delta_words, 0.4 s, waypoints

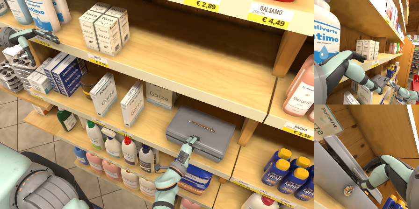R 143 865 487, 57 49 66, 23 -87 44, 32, tips 13 17 104, 18 61 105, 4 62 105. L -361 524 630, 70 45 -56, -72 39 -58, 81, tips 13 10 103, 18 -89 104, 3 -89 105. Camera 948, 0 79 62, 100 0 0

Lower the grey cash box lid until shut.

R left 3 down 12 near 4 tipaway 0 open 11t500494501i500505500m500504501 L left 1 tipaway 0
